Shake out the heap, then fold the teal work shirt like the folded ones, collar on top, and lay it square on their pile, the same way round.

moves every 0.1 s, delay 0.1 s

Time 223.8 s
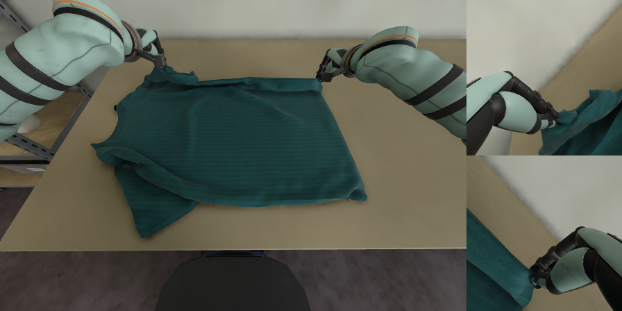C561 R569575359500594533500467594000t512533604i518542605m503539604e619552266 L454562351502594535497535406000t510464604i518460605m502458607e393549273 E500540

R500502486506500500500 L500506472502504500500
R500503486505500500500 L500507472502504499500
R500504487506500500500 L500508473502504499500
R499504487506500500500 L500510473503504500500
R499505487505500500500 L499513475503505500500
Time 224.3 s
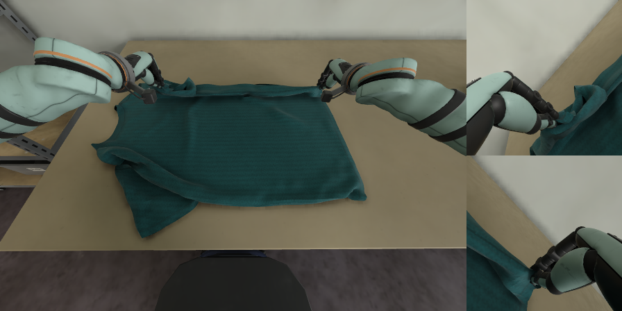C561 R570578352500590544500456590000t512533604i518542605m503539604e624555260 L455567337505592539490539409000t510464604i518460605m502458607e385550264 E500540

R500506488505500500500e505504492 L499516477503505499500
R500507490505500500500 L500518480502505499500
R500509492504500500500 L500520483502505500500
R500509493504500500500 L500520486502505500500
R499507493503499500500 L500519488502504499500
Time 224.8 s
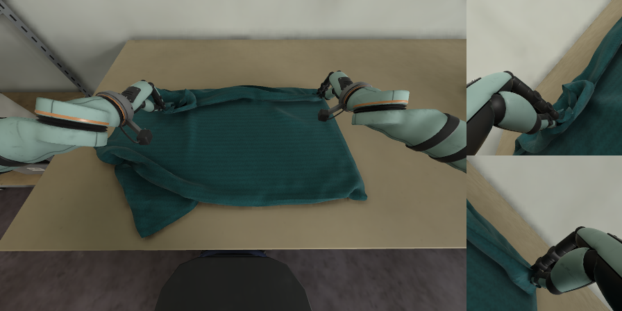C561 R570582347500585552500448585000t512533604i518541605m503539604e626557255 L455576325509589544482545412000t510464604i518460605m502458607e378553254 E500540

R500505495502500500500 L500514490501503499500
R500504497502500500500 L500510493501502500500
R500502498 L500505497
hold
R500498499
